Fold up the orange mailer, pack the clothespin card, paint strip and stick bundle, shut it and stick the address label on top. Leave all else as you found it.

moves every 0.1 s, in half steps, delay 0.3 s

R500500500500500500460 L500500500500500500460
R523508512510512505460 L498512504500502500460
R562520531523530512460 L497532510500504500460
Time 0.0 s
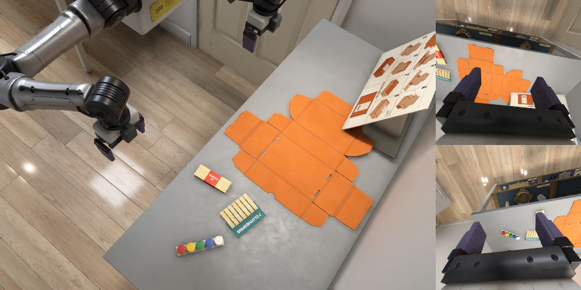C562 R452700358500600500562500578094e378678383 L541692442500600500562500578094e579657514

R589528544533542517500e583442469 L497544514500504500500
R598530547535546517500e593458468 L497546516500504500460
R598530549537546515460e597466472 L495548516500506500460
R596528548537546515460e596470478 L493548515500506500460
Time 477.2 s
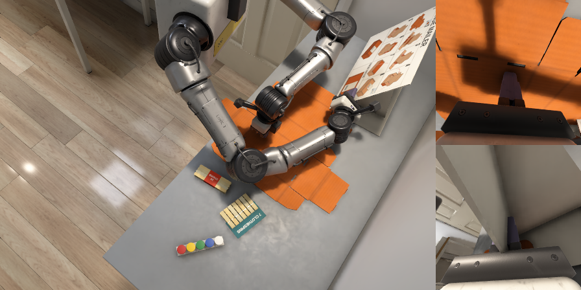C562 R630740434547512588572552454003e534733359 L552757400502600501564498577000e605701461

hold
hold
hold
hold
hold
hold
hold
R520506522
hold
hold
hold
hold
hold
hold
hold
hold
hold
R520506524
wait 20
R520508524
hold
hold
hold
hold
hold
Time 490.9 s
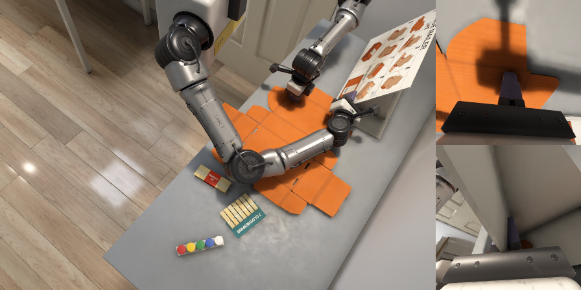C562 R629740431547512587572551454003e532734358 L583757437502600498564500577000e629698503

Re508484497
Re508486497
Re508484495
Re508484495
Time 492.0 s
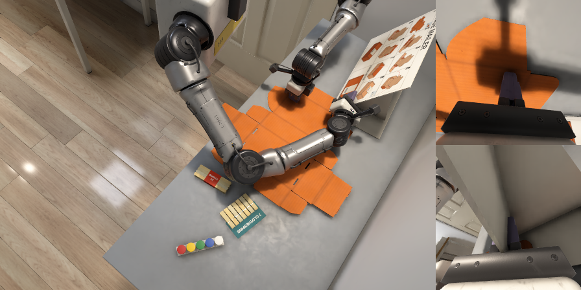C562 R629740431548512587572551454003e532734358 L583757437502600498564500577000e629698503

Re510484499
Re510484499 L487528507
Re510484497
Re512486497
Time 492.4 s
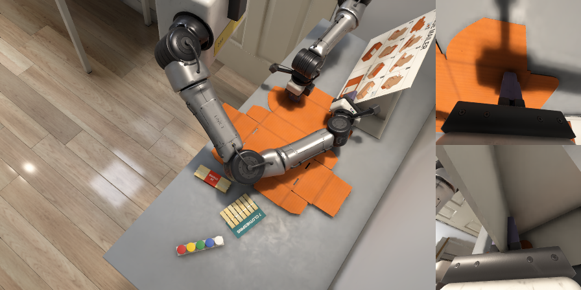C562 R629740431548512587572552454003e532734358 L583757437502600498564500577000e629698503

Re512486499
Re510484499
R508502495e510484499
Re512484497
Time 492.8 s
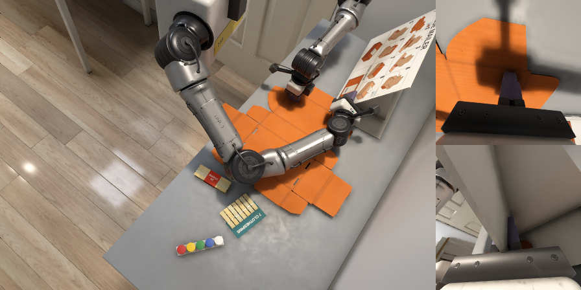C562 R629740431548512587572551454003e532734358 L583757437502600498564500577000e629698503

Re512486497
Re512486499
R510502495e512484499 L485528507
Re512484499
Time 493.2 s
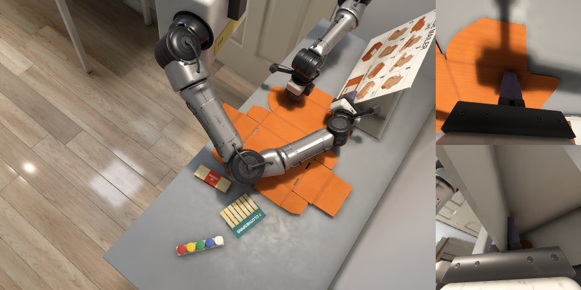C562 R629740431548512587572552454003e532733358 L583757437502600498563500577000e629698503

Re512486499
R513502493e512486499 L483528509
Re514486501
Re514484501
Re512484499
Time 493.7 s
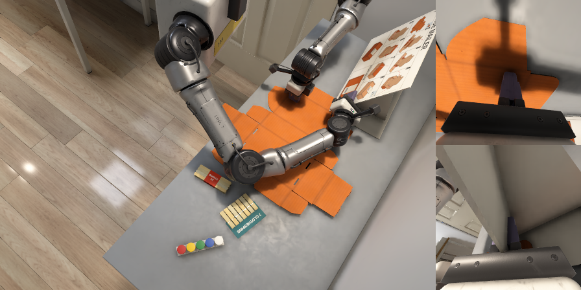C562 R629740431548512587572552454003e532733358 L583757437503600498563500577000e629698503

Re512486499
Re512486499
Re512484499
Re512484499
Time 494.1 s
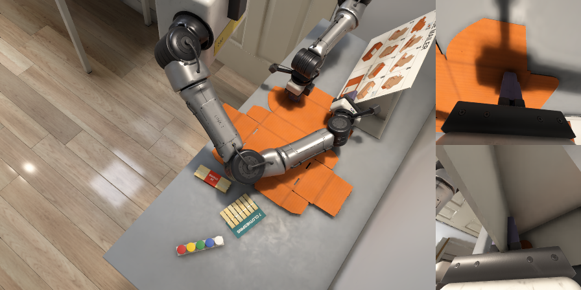C562 R629740431548511587572552454003e532733358 L583757437503600498563500577000e629698503

Re512486501
Re512486501
R513504493e514484499
Re514486499 L483530509
Re514488501
Re514486501
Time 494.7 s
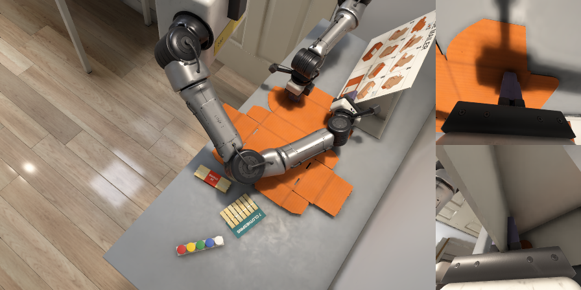C562 R629740431548511587572552454003e532733358 L583757437503600498563500577000e629698503

Re514486501
R515504493e514486501
Re514486501 L481530508
R515506491e514486503 L481532508
Re514486503
Re516488503
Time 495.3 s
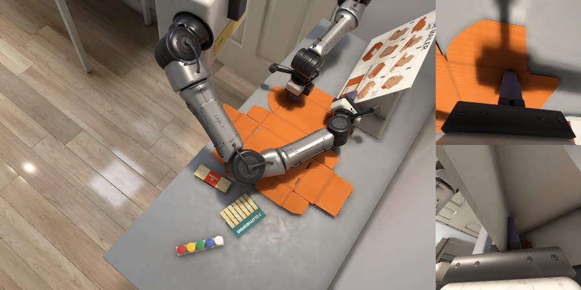C562 R630740431548511587572552454003e532733358 L583757437503600498563500577000e629698503

R517506491e516486501
Re516488503
Re516488503 L481532508
Re516488503
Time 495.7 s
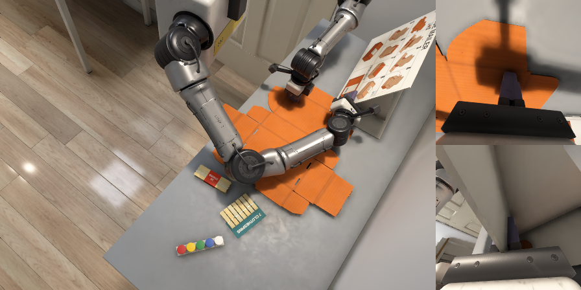C562 R630740431548511587572552453003e532733358 L583757437503600498563500577000e629698503

Re516486503
Re516486503
Re516488503
Re516488503
Re516486503
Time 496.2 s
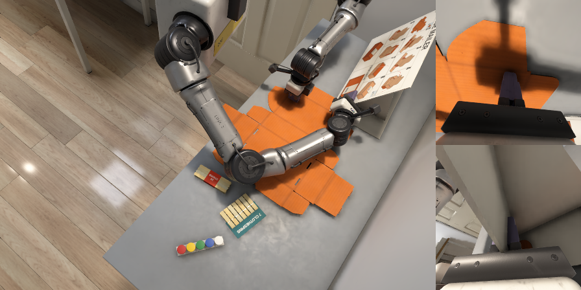C562 R630740431548511587572552453003e532733358 L583757437503600498563500577000e629698503

Re516486503
Re516488503
Re516488503
Re516488503
Re516486503
Re516486503
Re516488503
Re516488503
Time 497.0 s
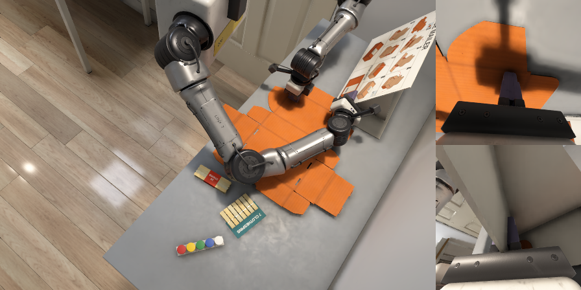C562 R630740431548511587572552453003e532733358 L583757437503600498563500577000e629698503

Re516488503 L481532508
R517506489e516486503
Re516488503
Re516488503
Re516488503 L481534510
Re516486503
Re516488505
R517508489e516488505
Re516488503
Re516488503
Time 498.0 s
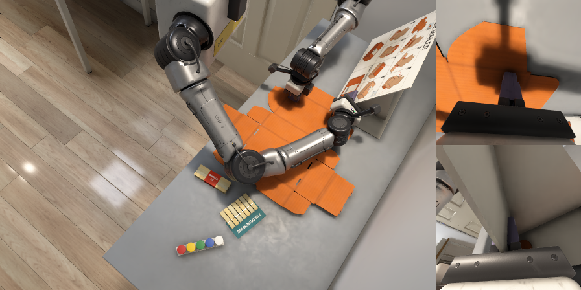C562 R630740431548511587572552453003e532733358 L583757437503600498563500577000e629698503

Re516488503
Re516486503
Re516488503
Re516488505
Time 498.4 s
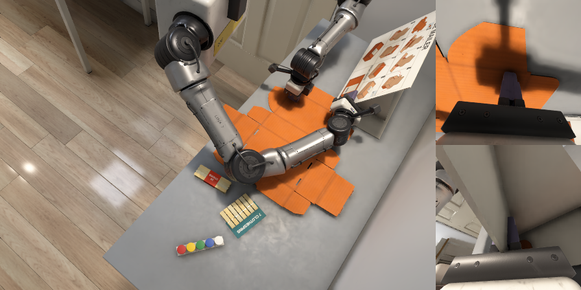C562 R630740431548511587572552453003e532733358 L583757437503600498563500577000e629698503

Re516488505
Re516488503
Re516488503
Re516488503
Re516488505
Re516488503
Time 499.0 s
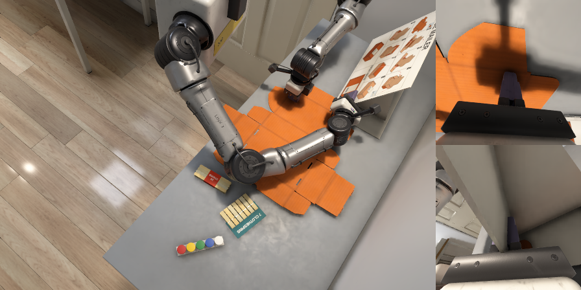C562 R630740431548511587572552453003e532733358 L583757437503600498563500577000e629698503

Re516488503
Re516488503
Re516488505
Re516488505 L481534510
R517506487e516490505
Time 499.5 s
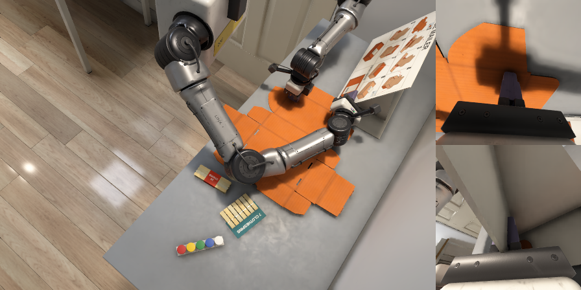C562 R630740431549511587572552453003e533733358 L583757437503600498563500577000e629698503

Re516488503
Re516488503
Re516488503
R517508487e516488505
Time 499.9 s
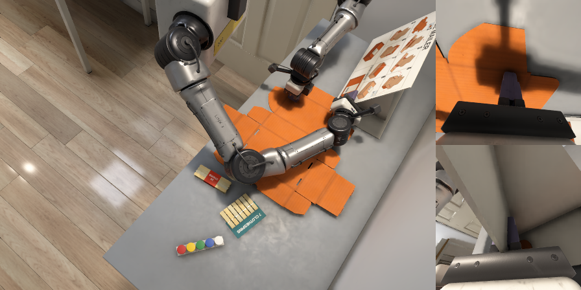C562 R630740431549511587571552453003e532733359 L583757437503600497563500577000e629698503

Re516488505
Re516490505 L479534510
Re518488504
Re518488504
Re518488506
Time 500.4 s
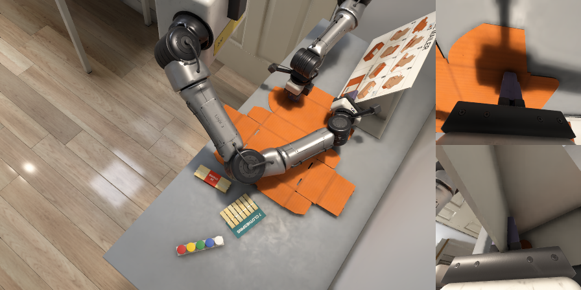C562 R630740431549511587571552453003e533733359 L583757437503600497563500577000e629698503

Re518488506
R517508487e518488506
Re518488506
Re518488506
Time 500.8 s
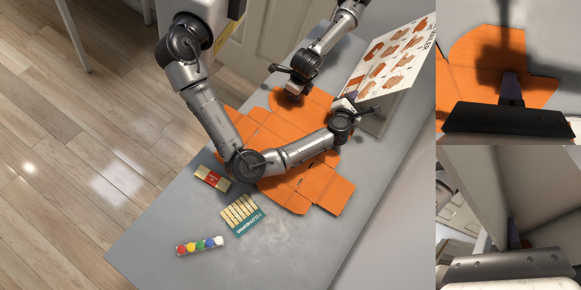C562 R630740431549511587571552453003e533733358 L582757437503600498563500577000e629698503

Re516490505
Re516490505
Re518488506
Re518488506
Re518490506
R517508487e518490506
Re518488504
Re518488506
Re516488505
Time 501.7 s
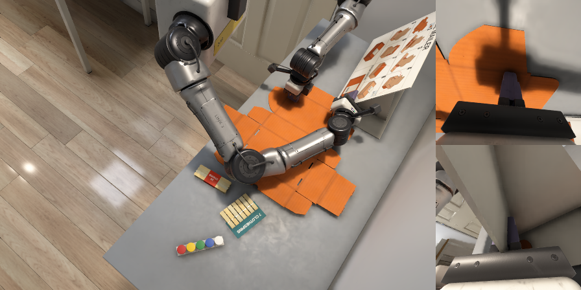C562 R630740431549512587571552453003e533733359 L582757437503600498563500577000e629698503

Re516488505
Re516490505
R517508485e516490505
Re518488506
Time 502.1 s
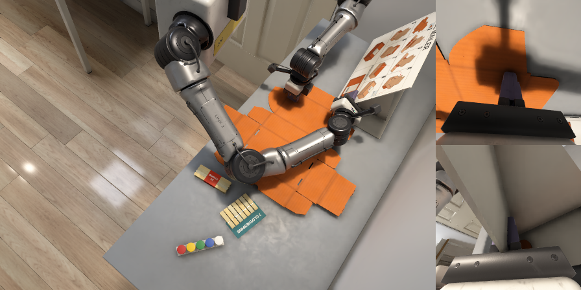C562 R630740431549512587571552453003e533733359 L582757437503600498563500577000e629698503

Re518488504
Re516488503
Re516490505
Re516490505
R517508485e516490505
Re516488505
Re516488505
Re516490505
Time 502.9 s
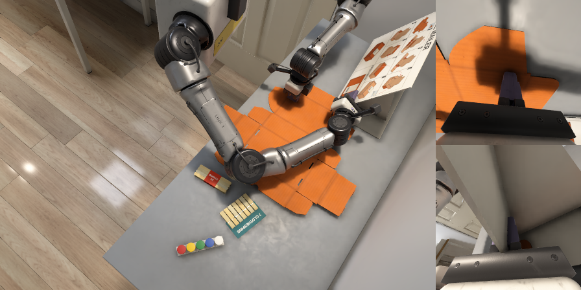C562 R630740431549512586571552453003e533733359 L582757437503600497563500577000e629698503

R517508485e516490505
Re516488503
Re516488503
Re516490505
Re516490505
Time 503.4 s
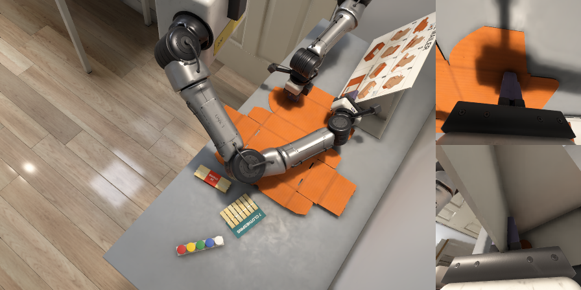C562 R630740431549512586571552453003e533733359 L582757437503600497563500577000e629698503

Re516488505
Re516488505
Re516490505
R517508485e516490505
Re516490505
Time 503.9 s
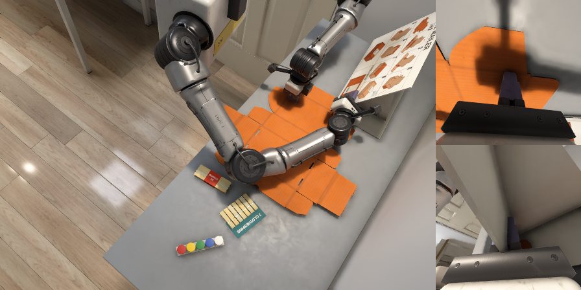C562 R630739431549512586571552453003e533733359 L582757437503600497563500577000e629698503

Re516490505
Re516488503
Re516488503
Re516490505
Re516490505
Re516488505
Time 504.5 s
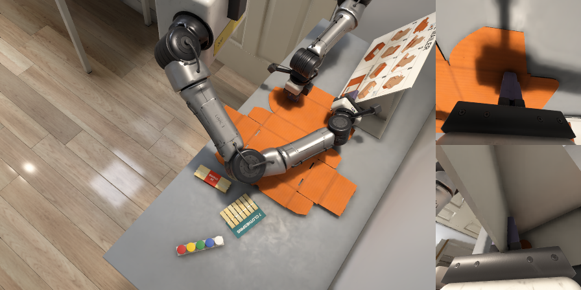C562 R630740431549512586571552453003e533733359 L582757437503600497563500577000e629698503

R517508483e516488505
Re516490505
Re516490505
Re516490505
Re516490505
Re516490505
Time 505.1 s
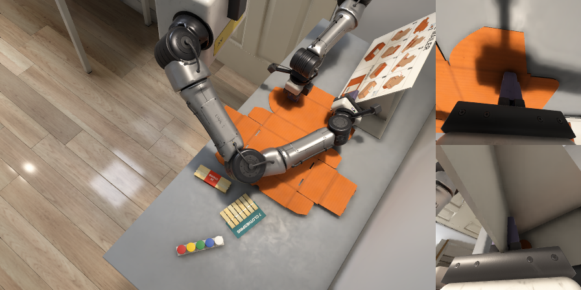C562 R631739431549512586571552453003e533733359 L582757437503600497563500577000e629698503

Re516490505
R517508483e516488505
Re516490505
Re516490505
Re516488503
Re516488503
Re516490505
R517508483e516490505
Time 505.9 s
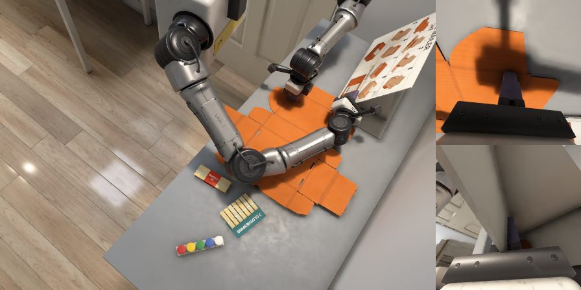C562 R631739431549512586571552453003e533733359 L582757437503600497563500577000e629698503

Re516490505
Re516490505
Re516490505
Re516490505
Re516490505
Re516490505
R517508483e516488505
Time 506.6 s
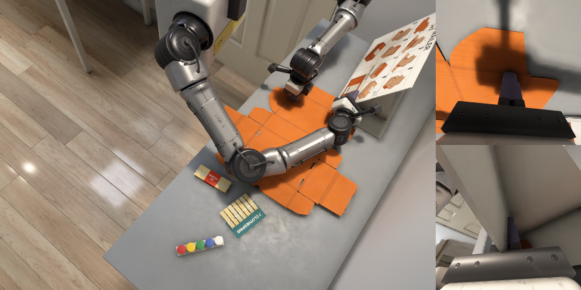C562 R631739431549512586571552453003e533733359 L582757437503600497563500577000e629698503

Re516488505
Re516490505
Re516490505
Re516490505
Re516490505
Re516490505
Re516490505
Re516490505
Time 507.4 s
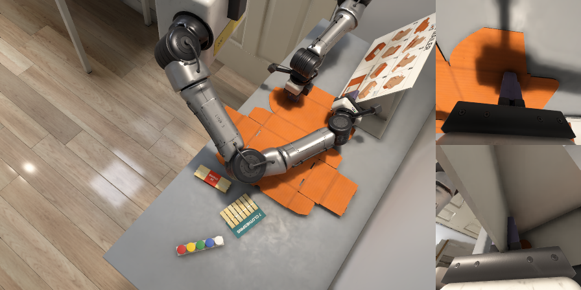C562 R631739431549512586571552453003e533733359 L582757437503600497563500577000e629698503

Re516490505
Re516488505
Re516488505
Re516490505
Re516490505
Re516490505
Re515490507
R517508483e515492507
Re516490505
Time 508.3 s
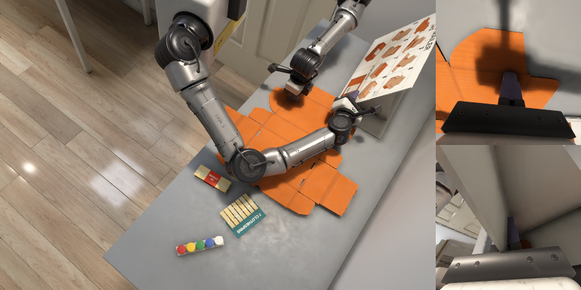C562 R631739431549512586571552452003e533733359 L582757437503600497563500577000e629698503

Re516490505 L481536510
Re516490505
Re516490505
Re516490505
Re516490505
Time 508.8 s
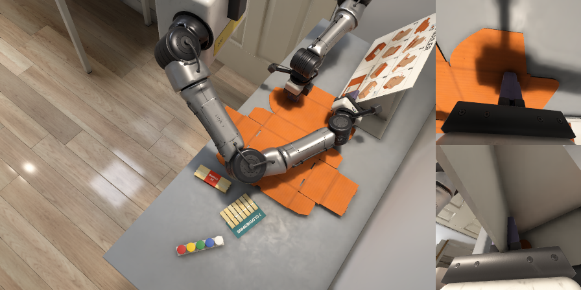C562 R631739431549512586571552452003e533733359 L582757437503600497563500577000e629698503

Re516490505
Re515490507
R517506483e515490507
Re516490505
Re516490505
Re516490505
R517508483e516490505
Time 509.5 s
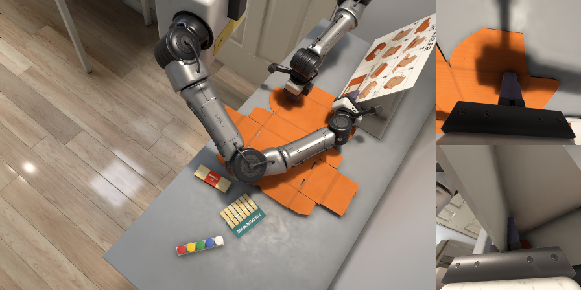C562 R631739431549512586571552452003e533733359 L582757437503600497563500577000e629698503

Re516490505
Re516490505
Re515490507
Re515490507
Re516490505
Re516492505
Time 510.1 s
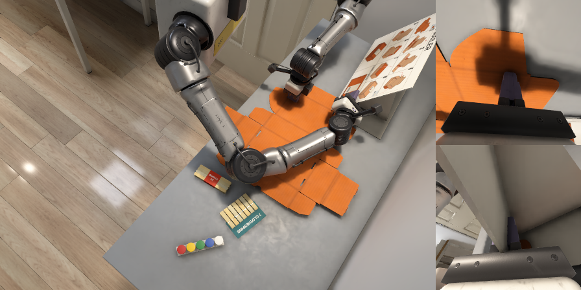C562 R631739431549512586571552452003e533733359 L582757437503600497563500577000e629698503

Re516490505
Re515490507
R518508481e515490507
Re516490505
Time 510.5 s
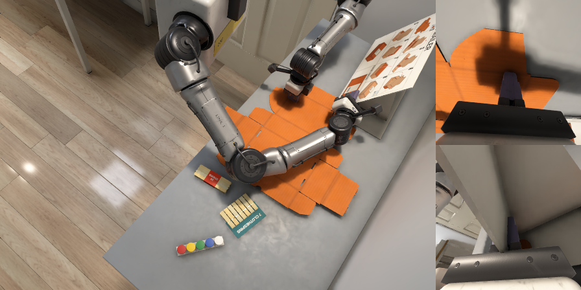C562 R631739431549512586571552452003e533733359 L582757437503600497563500577000e629698503

Re516492505
Re516490505
Re515490507
Re515492507
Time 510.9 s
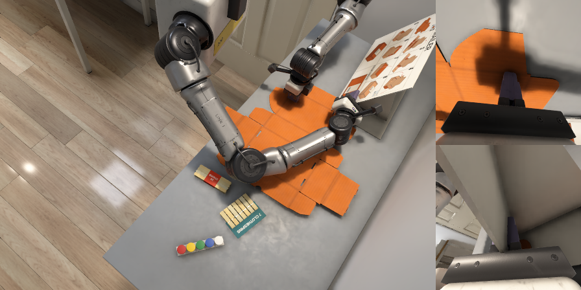C562 R631739431549512586571552452003e533733359 L582757437503600497563500577000e629698503

Re516492505
Re516490505
Re515490507
Re515490507
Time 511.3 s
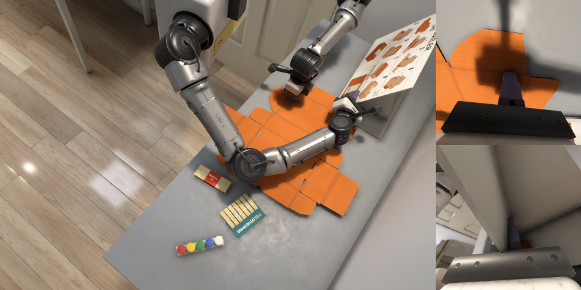C562 R631739431549512586571552452003e533733359 L582757437503600497563500577000e629698503

Re516492505
Re516492505
Re516490505
Re515490507
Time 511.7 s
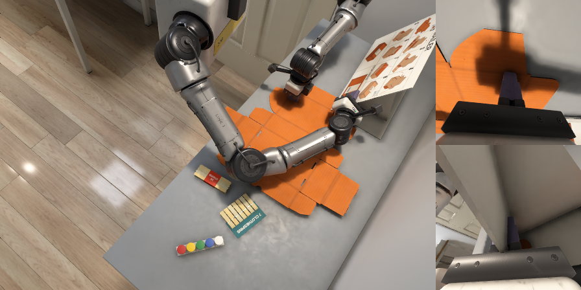C562 R631739431549512586571552452003e533733359 L582757437503600497563500577000e629698503

R518508481e515492507
Re515492507
Re516490505
Re516490505
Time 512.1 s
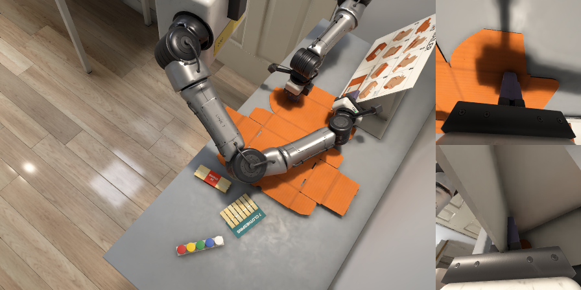C562 R631739431549512586571552452003e533733359 L582757437503600497563500577000e629698503

Re515492507
Re515492507
Re515492507
Re516490505
Re516490505
Re515492507
Re515492507
Re515492507
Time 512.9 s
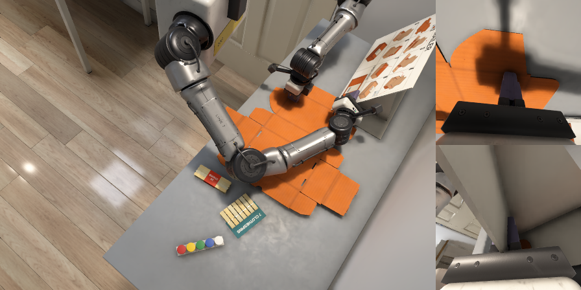C562 R631739431550512586571552452003e533733359 L582757437503600497563500577000e629698503

Re516490505
Re516490505
R518508479e515492507
Re515492507
Re515492507
Re515492507
Re515492507
Re516490505
Re516490505
Re515492507
Re515492507
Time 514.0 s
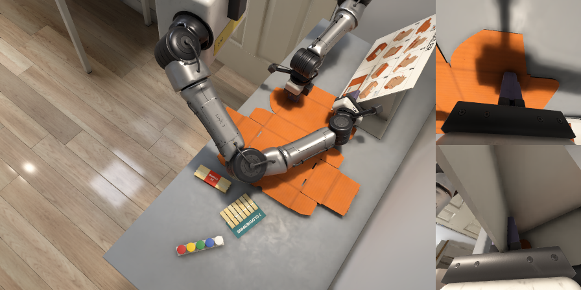C562 R632739431550512586570552452003e534733359 L582757437503600497563500577000e629698503

Re515492507
Re515492507
Re515492507
Re516492505
Re516492505
Re515492507
Re515492507
R518508479e515492507
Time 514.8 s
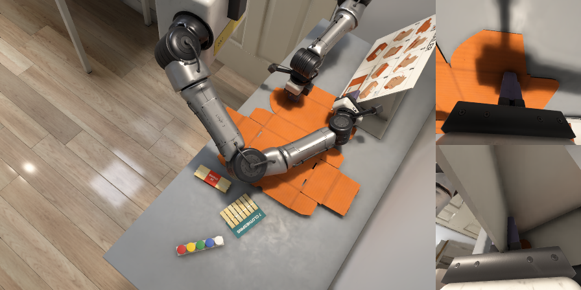C562 R632739431550512586570552452003e534733359 L582757437503600497563500577000e629698503

Re515492507
Re515492507
Re515492507
Re515492507
Re515492507
Re516490505
Re516490505
Re515492507
